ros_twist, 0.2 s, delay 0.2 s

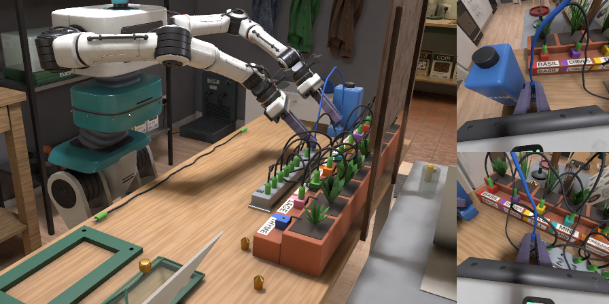R 623 143 925, 69 20 -70, 28 -96 0, 12. L 640 402 925, 72 2 -70, 2 -100 0, 12. Base. Camera 943 -1114 1412, -39 84 -38, 90 43 2

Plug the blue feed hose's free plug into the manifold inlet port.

right_twist: {linear: {x: -0.001, y: -0.001, z: -0.047}, angular: {x: -0.02, y: 0.09, z: 0.00}}
right_gripper: {position: 0.000}
left_twist: {linear: {x: -0.002, y: 0.001, z: -0.051}, angular: {x: 0.00, y: 0.06, z: 0.00}}
left_gripper: {position: 0.000}
cmd_vel: {linear: {x: 0.000, y: 0.000}, angular: {z: 0.00}}
